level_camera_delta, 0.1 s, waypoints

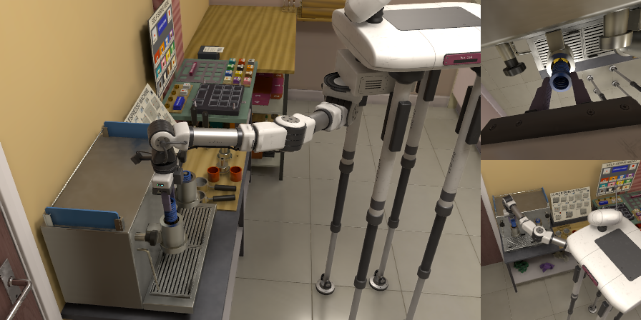R -204 864 1028, 0 100 1, 11 -1 99, 34. Base. Camera 1211, 0 57 82, 100 0 0

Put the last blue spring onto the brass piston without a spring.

R500527500497500500490 B500500500
